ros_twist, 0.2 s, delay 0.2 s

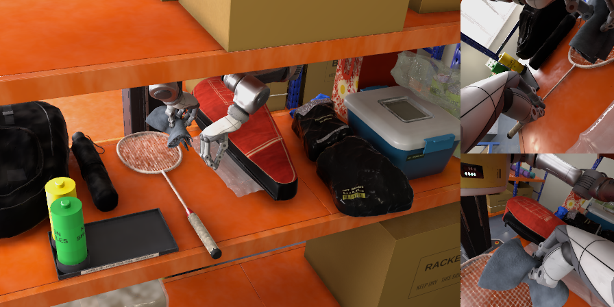R 474 -129 134, -26 -6 -96, -24 97 0, 10, tips 15 27 134, 25 52 135, 7 55 137, -11 54 132. L 706 -116 120, 19 -6 -98, 16 99 -3, 0, tips 18 -45 134, 25 -55 136, 6 -54 135, -11 -55 131. Base. Camera 1932 -746 1064, -73 41 -55, 45 89 5

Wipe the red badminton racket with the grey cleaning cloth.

right_twist: {linear: {x: 0.002, y: 0.002, z: -0.103}, angular: {x: 0.00, y: 0.00, z: -0.01}}
right_gripper: {position: 0.000}
right_thumb: {thumb_x: 0.000, thumb_y: 0.000, thumb_z: 0.000}
right_index: {index_x: 0.000, index_y: 0.000, index_z: 0.000}
right_middle: {middle_x: 0.000, middle_y: 0.000, middle_z: 0.000}
right_ring: {ring_x: 0.000, ring_y: 0.000, ring_z: 0.000}
left_twist: {linear: {x: -0.041, y: -0.128, z: -0.053}, angular: {x: -0.33, y: 0.29, z: 0.29}}
left_gripper: {position: 0.000}
left_thumb: {thumb_x: 0.000, thumb_y: 0.000, thumb_z: 0.000}
left_index: {index_x: 0.000, index_y: 0.000, index_z: 0.000}
left_middle: {middle_x: 0.000, middle_y: 0.000, middle_z: 0.000}
left_ring: {ring_x: 0.000, ring_y: 0.000, ring_z: 0.000}
cmd_vel: {linear: {x: 0.000, y: 0.000}, angular: {z: 0.00}}
